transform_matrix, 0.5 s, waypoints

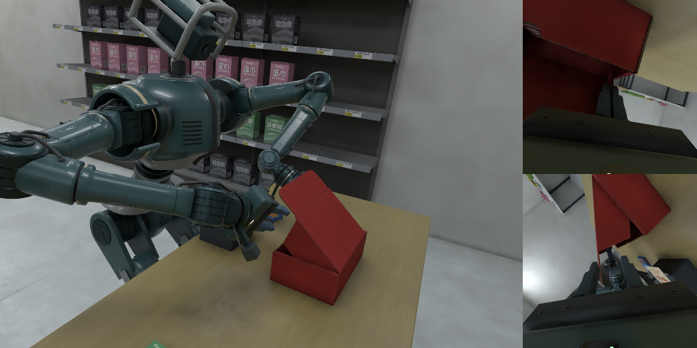R 438 -161 182, 25 88 -40, -52 -23 -82, 40. L 471 95 116, 88 1 -47, -6 99 -9, 2. Base. Camera 710 -808 534, -41 84 -34, 88 47 9
right matrix: 0.819 -0.518 0.246 0.438 -0.409 -0.226 0.884 -0.161 -0.402 -0.825 -0.397 0.182; gripper: 0.040
left matrix: -0.468 -0.058 0.882 0.471 -0.111 0.994 0.007 0.095 -0.877 -0.095 -0.471 0.116; gripper: 0.002
base: 0.000 0.000 0.000

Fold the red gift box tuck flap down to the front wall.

right matrix: 0.793 -0.605 0.074 0.443 -0.123 -0.040 0.992 -0.149 -0.597 -0.795 -0.106 0.200
left matrix: -0.460 -0.061 0.886 0.471 -0.112 0.994 0.010 0.095 -0.881 -0.095 -0.464 0.116; gripper: 0.000
